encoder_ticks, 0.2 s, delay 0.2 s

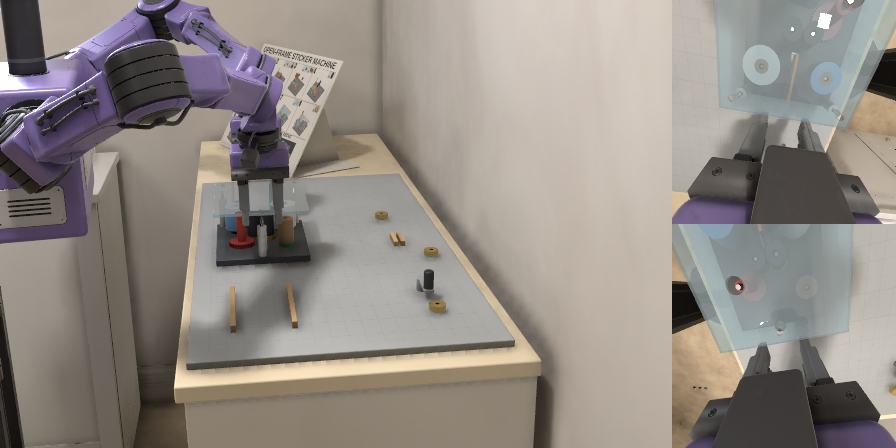R joints 131 48 56 123 -43 -84 4, 414 -152 107, 1 7 -100, 99 -11 0, 44. L joints 124 33 62 111 -40 -83 -6, 439 75 106, -1 -7 -100, -99 11 0, 44. Torso joints 671. Base. Camera 230 -1585 574, 20 93 -32, 98 -22 -2
3533,2597,2680,3443,1560,1088,2090,44,3454,2420,2754,3309,1592,1108,1985,44,671,0,0,2048

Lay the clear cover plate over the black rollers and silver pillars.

3519,2607,2682,3448,1541,1110,2071,44,3450,2413,2751,3313,1584,1125,1998,44,671,0,0,2048
